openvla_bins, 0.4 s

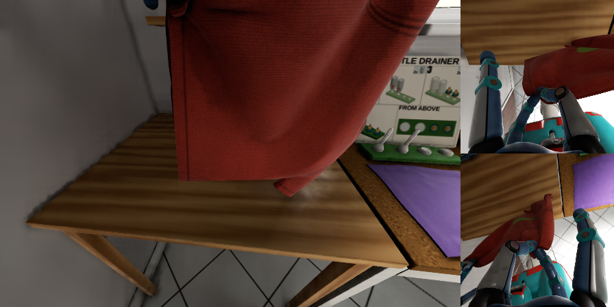R 169 -198 110, 0 79 61, 43 55 -72, 0, tips 0 -9 122, 75 0 122, 0 1 117, -75 0 122. L -36 -133 123, 0 79 61, 77 -39 50, 0, tips 0 8 121, 83 0 119, 0 -4 118, -75 0 122. Base. Head -11 37. Camera 1077, 0 -80 -60

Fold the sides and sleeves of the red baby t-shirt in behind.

135 153 95 128 160 153 0 128 128 128 128 128 128 128 128 128 128 128 128 134 133 121 128 161 153 0 128 128 128 128 128 128 128 128 128 128 128 128 128 128 128 128 128
